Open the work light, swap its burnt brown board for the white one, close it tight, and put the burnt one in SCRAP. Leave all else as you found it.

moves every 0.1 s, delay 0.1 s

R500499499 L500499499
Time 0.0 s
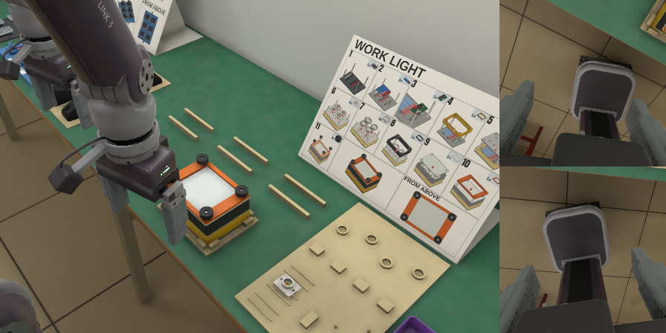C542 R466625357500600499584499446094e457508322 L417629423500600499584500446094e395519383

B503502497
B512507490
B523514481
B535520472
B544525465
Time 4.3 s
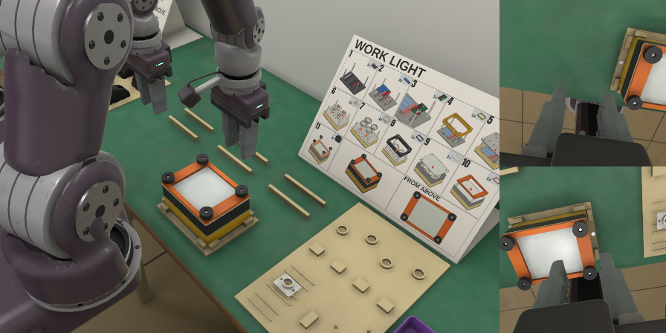C542 R497638409500600499565500424034e476525373 L451641447500600500565500424034e426522427

R499520500e500521500 L499520499e499522500
R500521499e500521500 L499521499e500522501
R500520499e500521499 L500520499e500521500
R500520499e500521499 L500520499e500521500
R499519499e499520499 L499519499e499521500
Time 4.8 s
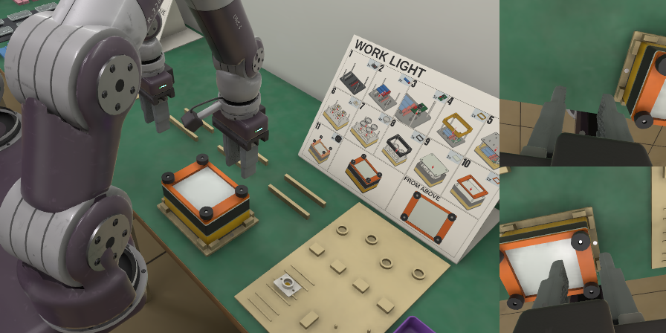C542 R497651409500600500565500424034e476539373 L451654447500600500565500424034e426536427

R499514499e498517497 L499514499e496517498
hold
hold
hold
hold
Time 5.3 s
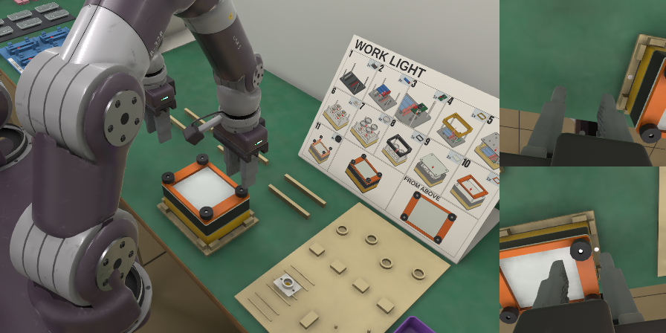C542 R497655409500600500565500424034e476543372 L451658447500600501565500424034e424540426

hold
R500504500501515500500
R500507500501530500500
R500509500500536500500
R500509500500536500500
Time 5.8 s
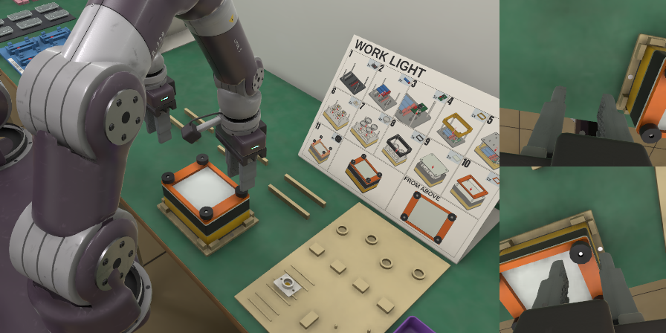C542 R497658410500600500542500409034e477544374 L451659447500600501565500424034e425540426

R499509500500536500500
R499508500501537500500
R500508501501537500500
R500509500501536501500
R500510500500536501500
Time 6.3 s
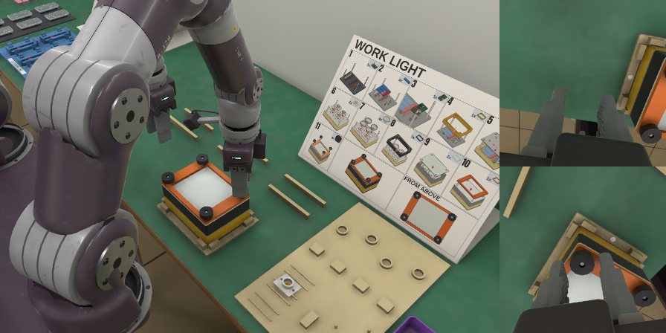C542 R497662410500600500482500402034e477547376 L451659447500600501565500424034e425540426

R500511500500537500500
R500507500500537500500
R499503499501534500482
R499500499501521500500
R499499499500508500500
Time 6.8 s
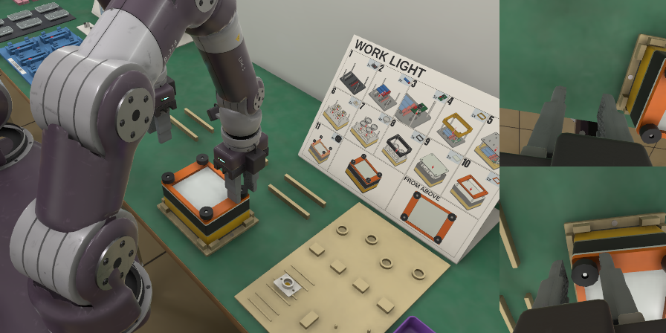C542 R497667410500600500426500433026e479550378 L451659447500600501565500424034e425540426

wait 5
R500499500
hold
hold
R500499500500475500500
R500499500500450499500
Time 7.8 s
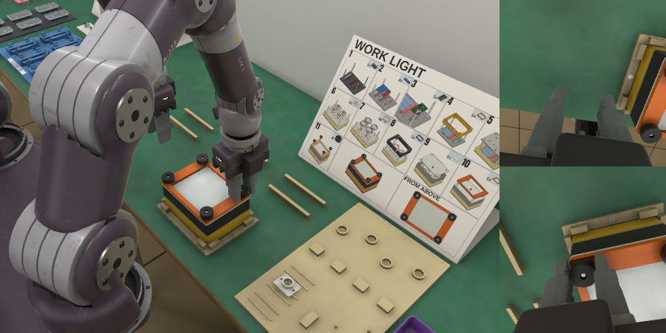C542 R497667410500600500421500438025e479550378 L451659447500600501565500424034e425540426

R500499500500440499500
R500499500500439499500
R500499500501439499500
R500499500501439499500
R500499500501439499500
